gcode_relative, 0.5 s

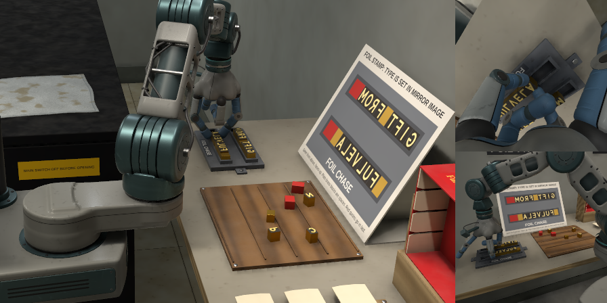R 455 386 30, 0 0 -100, 100 -6 0, 16, tips 0 -18 158, 125 0 136, 0 17 157, 24 0 98. Base. Camera -18 -1222 758, 27 86 -42, 96 -28 5

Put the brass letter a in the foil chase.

G91 G1 X0.0 Y0.0 Z0.0 A0.0 B0.0 C0.0 S31.6
M100 (thumb) 0.0 -11.6 1.4
M100 (middle) 0.0 15.4 3.5
